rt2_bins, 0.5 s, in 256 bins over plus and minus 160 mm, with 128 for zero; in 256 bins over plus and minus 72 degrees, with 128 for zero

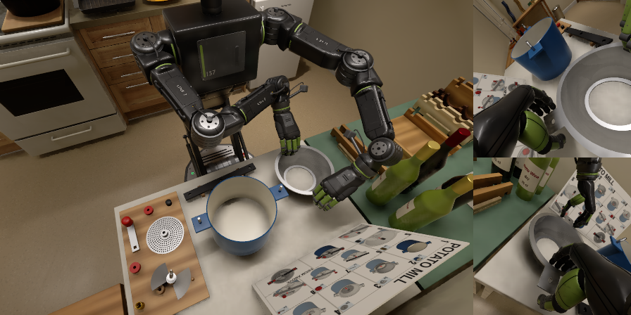R 351 153 78, 1 1 -100, 100 0 1, 59, tips 15 10 125, 21 84 126, 4 83 125, -12 84 122, -27 83 109. L 586 152 82, 0 0 -100, 0 100 0, 48, tips 15 -15 124, 21 -78 126, 4 -78 125, -12 -79 122, -28 -80 109. Base. Camera 775 -247 759, -53 24 -81, 40 91 0

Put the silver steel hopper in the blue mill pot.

0 128 128 128 128 128 128 127 128 131 128 128 123 128 128 128 128 128 130 128 128 123 128 128 128 128 128 128 128 196 128 125 128 128 132 128 128 134 128 128 134 128 128 133 128 128 128 128
